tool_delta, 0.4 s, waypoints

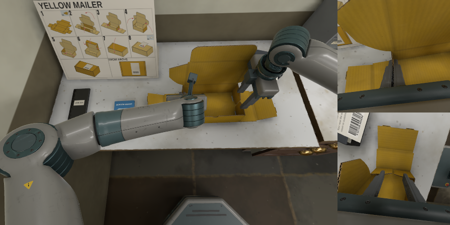R 272 556 288, 0 100 1, 0 1 -100, 57. L 48 600 327, -1 78 62, 100 0 1, 2. Base. Camera 636, -1 92 38, 100 1 0

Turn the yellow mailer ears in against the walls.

R500502510500500500501 L500500495500500500528 B500500500
